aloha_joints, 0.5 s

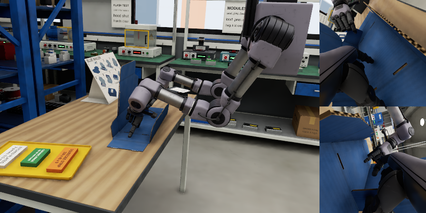R joints 20 6 87 69 -82 -110, 573 -116 47, 55 42 -72, -28 91 31, 29, tips 15 16 108, 24 76 110, 5 44 75, -11 40 66, -27 38 59. L joints 20 -9 89 28 -87 -86, 561 105 15, 33 -1 -94, -8 100 -4, 73, tips 14 13 123, 26 -106 124, 5 -43 75, -11 -40 66, -27 -37 59. Torso joints 444. Base. Camera 215 1202 498, 19 -93 -30, -98 -21 4
[0.357, -0.160, 1.556, 0.496, -1.521, -1.496, 0.76, 0.014, 0.013, 0.123, 0.026, -0.106, 0.124, 0.005, -0.043, 0.075, -0.011, -0.040, 0.066, -0.027, -0.037, 0.059, 0.351, 0.105, 1.517, 1.202, -1.432, -1.912, 0.30, 0.015, 0.016, 0.108, 0.024, 0.076, 0.110, 0.005, 0.044, 0.075, -0.011, 0.040, 0.066, -0.027, 0.038, 0.059, 0.444, 0.000, 0.000, 0.000]

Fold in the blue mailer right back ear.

[0.349, -0.162, 1.532, 0.487, -1.501, -1.512, 0.72, 0.018, 0.011, 0.124, 0.026, -0.103, 0.125, 0.005, -0.043, 0.075, -0.011, -0.040, 0.066, -0.027, -0.037, 0.059, 0.353, -0.056, 1.488, 1.079, -1.317, -1.882, 0.29, 0.016, 0.017, 0.108, 0.024, 0.076, 0.110, 0.005, 0.044, 0.075, -0.011, 0.040, 0.067, -0.027, 0.037, 0.059, 0.443, 0.000, 0.000, 0.000]
